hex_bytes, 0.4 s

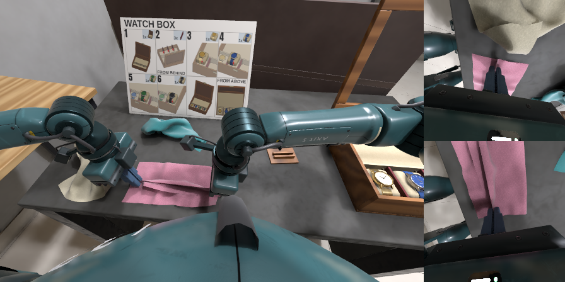R 7 409 202, -19 98 2, 9 0 100, 2. L -193 407 224, 21 98 -2, 13 -1 99, 2. Base. Head 6 49. Camera 430, 0 75 66, 100 0 0

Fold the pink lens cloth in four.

7F87E2829800800800FFF80F7A482D800800800FBA800800800800800
